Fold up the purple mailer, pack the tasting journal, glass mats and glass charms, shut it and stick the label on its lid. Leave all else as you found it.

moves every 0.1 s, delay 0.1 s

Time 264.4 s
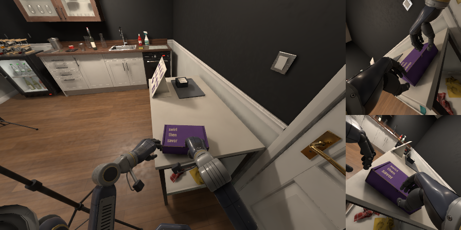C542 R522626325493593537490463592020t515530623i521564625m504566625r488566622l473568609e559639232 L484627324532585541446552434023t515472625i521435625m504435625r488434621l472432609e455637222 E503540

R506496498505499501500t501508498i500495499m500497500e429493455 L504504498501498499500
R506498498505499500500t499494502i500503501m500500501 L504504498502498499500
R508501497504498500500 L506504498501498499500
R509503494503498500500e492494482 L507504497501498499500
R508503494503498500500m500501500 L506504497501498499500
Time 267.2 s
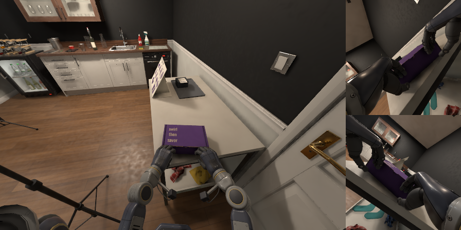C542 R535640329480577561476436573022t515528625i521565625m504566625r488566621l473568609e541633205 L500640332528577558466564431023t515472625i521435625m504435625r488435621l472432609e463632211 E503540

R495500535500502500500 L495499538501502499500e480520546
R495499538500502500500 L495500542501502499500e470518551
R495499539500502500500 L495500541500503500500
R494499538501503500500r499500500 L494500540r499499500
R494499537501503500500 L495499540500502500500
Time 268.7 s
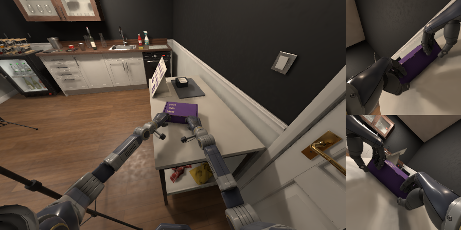C542 R528640390488577563485436576022t515528625i521565625m504566625r488566622l473568609e560633264 L494640397535577553458564436023t515472625i521435625m504435625r488434621l472432609e419612290 E503540

R499499510 L499499511e485440537
R500499505r500500499 L494498507e493460522
Le500486508
Le501497502
Rr499501500 Le502499502
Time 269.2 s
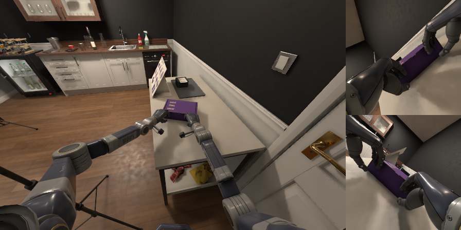C542 R528640393488577563486436575022t515528625i521565625m504566625r488566621l473568609e560631267 L493640400536576554457565437023t515472625i521435625m504435625r488434621l472432609e415596300 E503540

Le502499501
Le501499501
Le501499502
hold
Rr500500501
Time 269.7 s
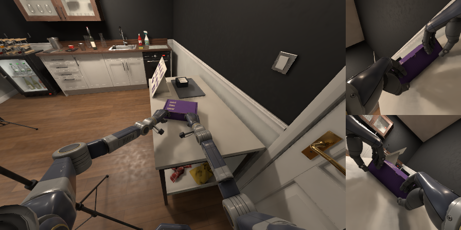C542 R528640393489577563486436575022t515528625i521565625m504566625r487566621l473568609e560631267 L493640400536577553457564437023t515472625i521435625m504435625r488434621l472432609e415596300 E503540

Le503510495
hold
hold
Le503505499
Rr501500500
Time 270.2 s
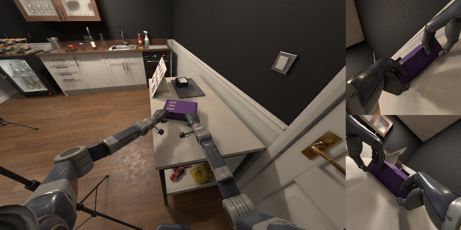C542 R528640393489577563486436575022t515528625i521565625m504566625r487566622l473568609e560631267 L494640400536577553457564437023t515472625i521435625m504435625r488434621l472432609e416601298 E503540

hold
R500499499
hold
Rr499500500 Le503504499
hold
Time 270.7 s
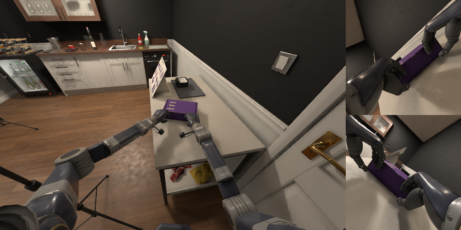C542 R528640393489577563486436575022t515528625i521565625m504566625r488566622l473568609e560631267 L494640400536577553457564437023t515472625i521435625m504435625r488434621l472432609e416602297 E503540

hold
hold
hold
hold
Le503503499
hold
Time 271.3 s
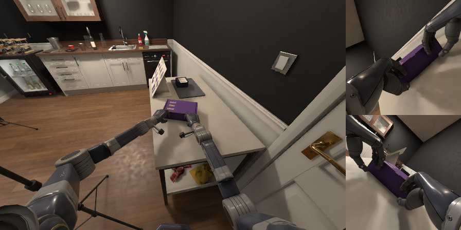C542 R528640393489577563486436575022t515528625i521565625m504566625r487566622l473568609e560631267 L494640400536576554457564437023t515472625i521435625m504435625r488434621l472432609e416603296 E503540

R500498495 L500499495
R498495484 L498495484500499500500
R497492473 L495491472e479499487
R499491466 L494491464499498500500e474495484
R504493463499501500500 L492492460498497500500e474496481
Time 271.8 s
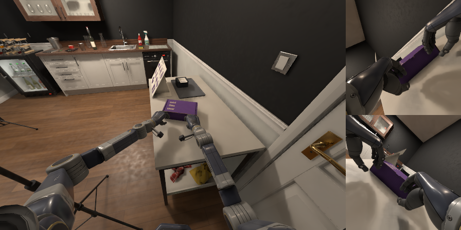C542 R528637381489577563486436575022t515528625i521565625m504566625r487566622l473568609e559635258 L491637388535577554459564435023t515472625i521435625m504435625r488434621l472432609e408603291 E503540

R509495460497500500500 L490495457498496501500e475499477
R514497457497500500500 L488498455497495502500
R515498456497500499500 L487498454497495502500
R515498455497500499500 L487498453497495501500
R514497455497500500500 L487498453497495501500
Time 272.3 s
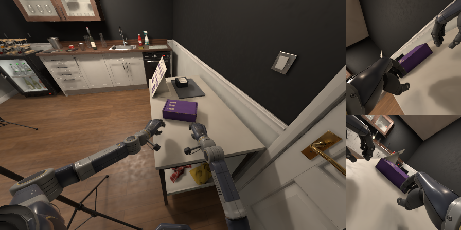C542 R534636360490580560486439578022t515528625i521565625m504566625r487566622l473568609e557639238 L484636366529579554464561429023t515472625i521435625m504435625r488434621l472432609e395605275 E503540

R515497455497500500500 L488498453497495502500e484500470
R515498456497500499500 L488499453497495502500
R516498456497500499500 L487499454496495502500
R515498456496500499500 L487498454496495502500
R515498455 L487498453497495502500e490498464
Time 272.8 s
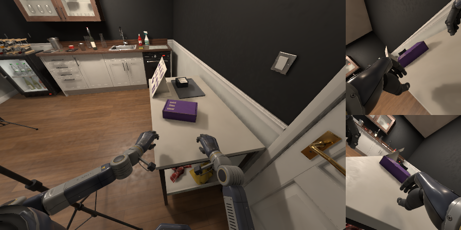C542 R541635336491583555486444582022t515528625i521565625m504566625r487566622l473568609e548637215 L476634341521583552470556423023t515472625i521435625m504435625r488434621l472432609e388606256 E503540

R515498455497500500500 L487499453497495502500e490493466
R514498461497500500500 L489499459497495502500e491490472
R508499478 L494500477
hold
hold
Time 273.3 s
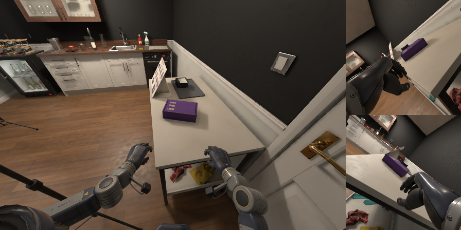C542 R546634321491584553486446583022t515528625i521565625m504566625r487566622l473568609e542631201 L471634326516584551474554420023t515472625i521435625m504435625r488434621l472432609e385604244 E503540

hold
hold
hold
R501499498 L500500497
R502500498
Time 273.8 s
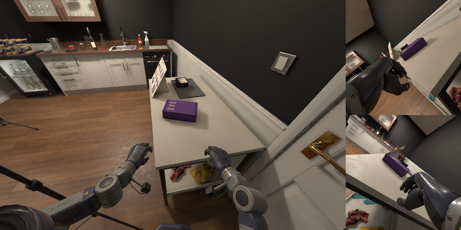C542 R546634320491585553486447583022t515528625i521565625m504566625r487566622l473568609e542631201 L471634326516585551474553419023t515472625i521435625m504435625r488434621l472432609e385604244 E503540

hold
hold
L501500499
Le504508492
Le512518480
Le517522474
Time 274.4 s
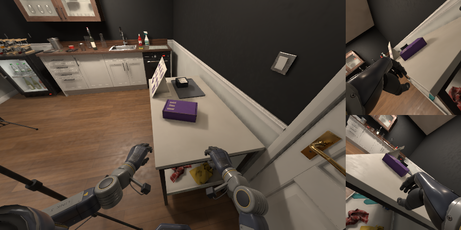C542 R546634320491585552486447583022t515528625i521565625m504566625r487566622l473568609e542631201 L471634326516585551474553419023t515472625i521435625m504435625r488434621l472432609e387607240 E503540

Le519521474
Le521520475
Le521519478
Le514512486
L500499499
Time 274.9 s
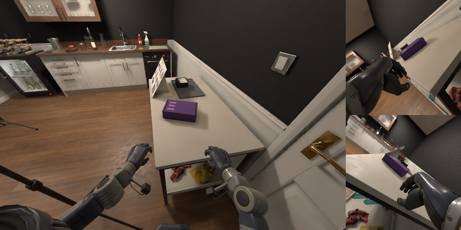C542 R546634320491585552486447583022t515528625i521565625m504566625r487566622l473568609e542631201 L471634326516585551474553419023t515472625i521435625m504435625r488434621l472432609e397617228 E503540

hold
hold
R500502499 L500502499
R500508499e501509501 L501508499e500509500
R500515499e501518502 L501515499e500518501
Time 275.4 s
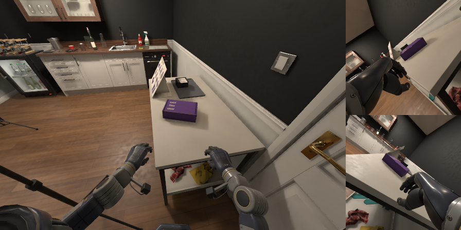C542 R546635320491585553486447583022t515528625i521565625m504566625r487566622l473568609e542631201 L471635326516585551474553419023t515472625i521435625m504435625r488434621l472432609e397617228 E503540

R501518500e500522502 L500518499e500521501
R501515500e500517502 L500515500e500516500
R500508499e500508501 L500508499e500508500
Le500502500
hold
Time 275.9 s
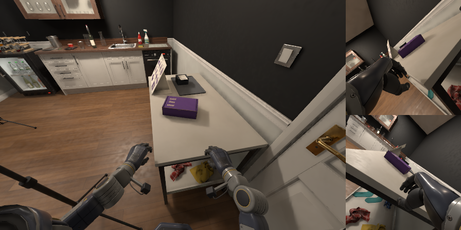C542 R546634320491585553486447583022t515528625i521565625m504566625r487566622l473568609e542631201 L471634325516585551474553419023t515472625i521435625m504435625r488434621l472432609e397617228 E503540

hold
hold
B498500501
B490500506
B477501513
B463501520
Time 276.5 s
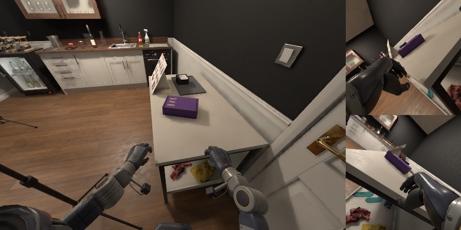C542 R546634319491585552486447584022t515528625i521565625m504566625r487566622l473568609e542631199 L471634324516585550474553419023t515472625i521435625m504435625r488434621l472432609e397617225 E503540

B452501526
B444501531
B440501534
L501500501 B439501534
B442501533
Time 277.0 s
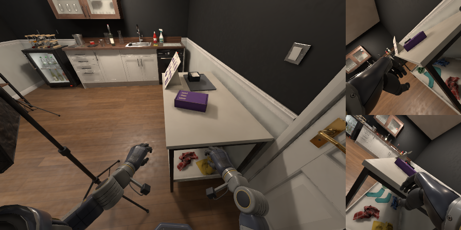C542 R546634320491585553486447583022t515528625i521565625m504566625r487566622l473568609e543631201 L471634326516585551474553420023t515472625i521435625m504435625r488434621l472432609e397617228 E503540

B447500530
B456500525
B467501518
R501501502499500500500 B480501511
hold
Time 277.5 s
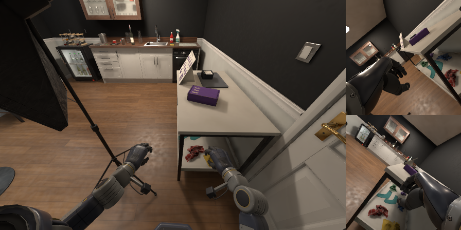C542 R546634321491585553486447583022t515528625i521565625m504566625r487566622l473568609e543631203 L471633326516584551474554420023t515472625i521435625m504435625r488434621l472432609e397617229 E503540

B500503501
B501509500
R500500500 B500515500
B500520500
B499526501
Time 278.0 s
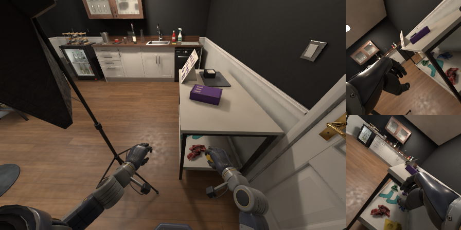C542 R546634320491585552486447584022t515528625i521565625m504566625r487566622l473568609e540631202 L471634325516585551474553419023t515472625i521435625m504435625r488434621l472432609e395617228 E503540

B499531501
B499536501
B499540501
B499545501
B499549501
